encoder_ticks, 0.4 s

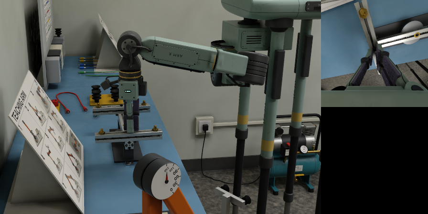R joints -89 104 78 94 74 101 6, 620 329 964, 0 0 -100, -26 -97 0, 8. Torso joints 619. Base. Camera 740 1611 1452, -15 -94 -32, -99 16 1
1036,3235,2932,3119,2895,3195,2122,8,619,0,0,2048

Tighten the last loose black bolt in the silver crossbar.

1045,3231,2934,3104,2902,3198,2761,0,619,0,0,2048
